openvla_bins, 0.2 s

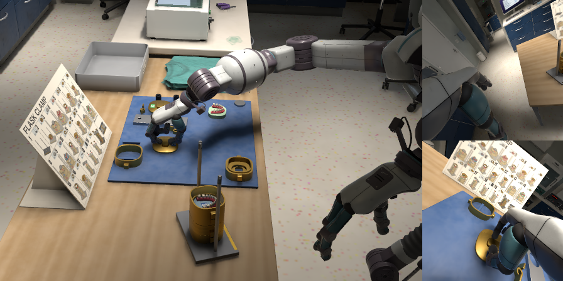R -157 9 1808, -8 84 54, -100 -8 -2, 6, tips 24 38 134, 28 75 136, 9 54 81. L 273 185 1021, -5 84 54, 91 -18 36, 119, tips 22 14 152, 30 -130 154, 6 -130 154. Base. Camera 1019, 4 -84 -54

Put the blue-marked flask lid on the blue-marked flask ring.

128 127 128 128 128 128 0 128 128 128 128 128 128 128 129 127 128 128 128 128 128 128 255 128 128 128 128 128 128 128 128 128 128 128 128
